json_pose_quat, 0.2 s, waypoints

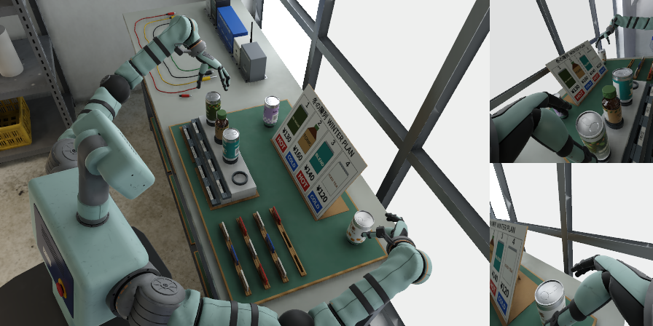R 701 -360 160, 1 72 -70, 100 -1 0, 81, tips 12 -9 104, 18 87 104, 4 88 106. L 630 317 198, -26 -31 -91, -74 67 -2, 78, tips 12 5 104, 17 -87 105, 3 -83 105. Base. Camera 54 -563 1089, 41 48 -78, 80 -60 4
{"right": {"position": [0.701, -0.360, 0.160], "rotation": [0.273, -0.656, -0.647, -0.276], "gripper": 0.081, "thumb": [0.012, -0.009, 0.104], "index": [0.018, 0.087, 0.104], "middle": [0.004, 0.088, 0.106]}, "left": {"position": [0.630, 0.317, 0.198], "rotation": [0.185, 0.396, -0.895, 0.093], "gripper": 0.078, "thumb": [0.012, 0.005, 0.104], "index": [0.017, -0.087, 0.105], "middle": [0.003, -0.083, 0.105]}, "base": [0.000, 0.000, 0.000]}

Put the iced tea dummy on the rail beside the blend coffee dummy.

{"right": {"position": [0.703, -0.365, 0.156], "rotation": [0.269, -0.659, -0.647, -0.274], "thumb": [0.013, -0.009, 0.103], "index": [0.018, 0.088, 0.104]}, "left": {"position": [0.632, 0.329, 0.195], "rotation": [0.220, 0.442, -0.861, 0.122], "gripper": 0.075, "index": [0.017, -0.085, 0.105], "middle": [0.003, -0.084, 0.105]}}
